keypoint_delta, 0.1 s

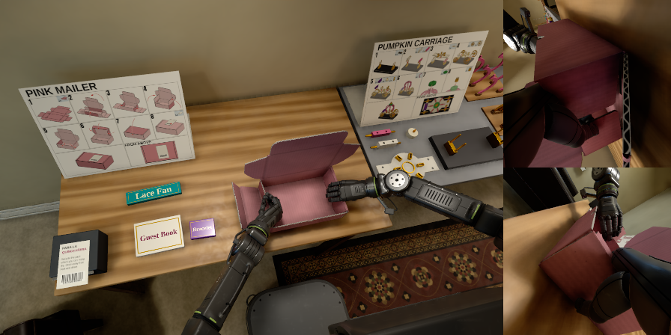R 328 907 328, -31 93 19, -94 -27 -21, 14, tips 11 27 103, 17 53 104, 4 54 104, -11 53 102, -23 57 92. L 100 878 303, -20 45 87, -97 0 -22, 0, tips 13 -35 104, 15 -45 105, 2 -45 104, -9 -34 95, -23 -41 92. Base. Camera 925, 6 90 43, 100 -6 0

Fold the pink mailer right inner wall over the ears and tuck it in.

R494498500497498500522507505t503508498i500498500m500498500r500498500l500499500 L498507502500500500500500500t503476487i501515493m501507497r499491506l500500500 B500500500
